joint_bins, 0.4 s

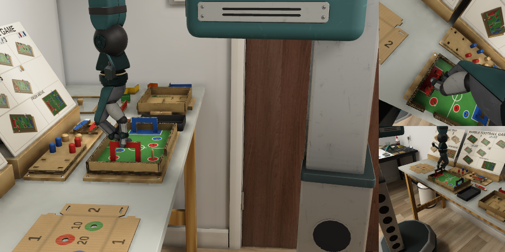R joints 14 63 119 -2 -16, 362 -72 78, -60 -2 -80, 80 2 -60, 0, tips 41 52 116, 20 45 120, 5 40 64. Torso joints 844. Base. Camera -64 850 463, 27 -90 -33, -96 -28 -2

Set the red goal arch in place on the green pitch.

127 132 126 126 128 0 128 128 128 128 128 128 128 128 128 128 128 128 128
